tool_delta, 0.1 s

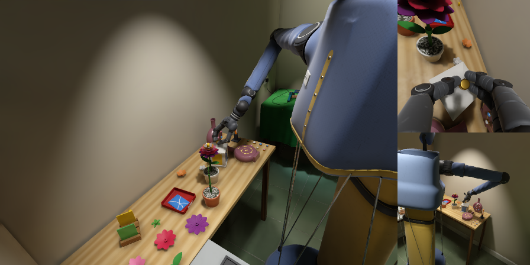R 39 707 1137, -63 77 -12, -53 -31 79, 10, tips 0 -17 176, 15 11 175, -15 20 178. Base. Camera 883, -6 48 87, 99 12 0

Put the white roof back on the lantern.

R500500499500500500499t500499500i500500500m500501500 B500500500
